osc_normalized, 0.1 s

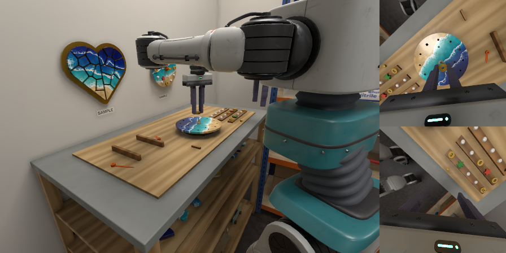R 448 -224 119, 0 1 -100, 89 -45 0, 99. L 508 107 106, 0 1 -100, 0 100 1, 26. Base. Camera -206 527 334, 83 -44 -35, -47 -88 -2

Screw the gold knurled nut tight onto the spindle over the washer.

[0.000, 0.000, 0.000, 0.000, 0.000, 0.000, -0.55, -0.003, -0.010, -0.019, 0.000, 0.000, 0.000, 1.00, 0.000, 0.000, 0.000]
